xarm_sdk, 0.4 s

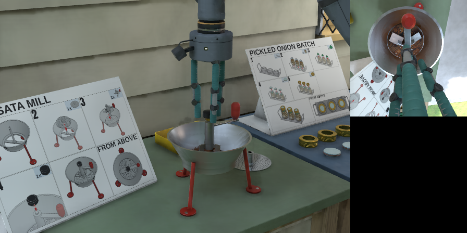R 396 407 215, -1 1 -100, -75 -66 0, 43. Base. Camera -533 1088 616, 80 -50 -34, -53 -85 0
arm.set_servo_cartesian([395.7, 406.6, 215.2, 179.8, 0.7, -48.7])
arm.set_gripper_position(286)
base.move(0.0, 0.0, 0.0)

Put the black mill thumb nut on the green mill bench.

arm.set_servo_cartesian([395.9, 407.0, 215.7, 179.9, 0.3, -53.3])
arm.set_gripper_position(160)
base.move(-0.1, 0.0, 0.0)
